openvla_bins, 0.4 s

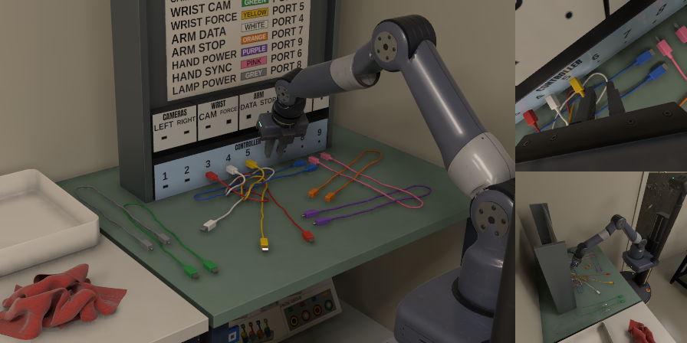R 40 -50 1906, -19 61 77, 94 -12 33, 20. Base. Camera 795, 2 -91 -40

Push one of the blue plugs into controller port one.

145 137 145 137 182 153 46 128 128 128
